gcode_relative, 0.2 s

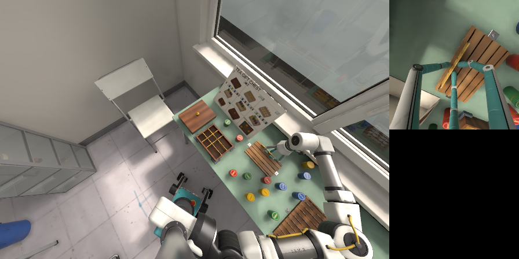R 649 -334 33, 0 0 -100, -92 40 0, 22, tips 0 -17 199, 15 9 199, -15 9 199. Base. Camera 263 19 904, 31 18 -93, 49 -87 -1

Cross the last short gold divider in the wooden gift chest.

G91 G1 X0.0 Y0.0 Z0.0 A0.0 B0.0 C0.0 S13.3
M100 (thumb) 0.0 3.8 -0.1
M100 (index) -3.1 -1.5 0.0
M100 (middle) 4.1 -2.3 -0.2
